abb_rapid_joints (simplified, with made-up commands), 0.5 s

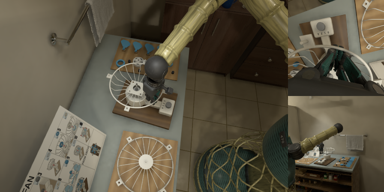R joints 118 37 57 106 -72 -70 -86, 724 -137 153, 0 0 -100, 57 82 0, 3. Torso joints 609. Base. Camera 721 311 939, 5 -50 -86, -99 -16 4
MoveAbsJ [117.7,37.0,56.6,106.1,-72.1,-69.6,-85.9], v10, fine, tool0;
g_MoveTo 3.4;
Set_torso [609.3];
Set_base [0.0,0.0,0.0];

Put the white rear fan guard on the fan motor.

MoveAbsJ [117.3,36.8,55.9,106.4,-73.1,-68.5,-85.3], v30, fine, tool0;
g_MoveTo 0.0;
Set_base [0.1,0.0,0.0];
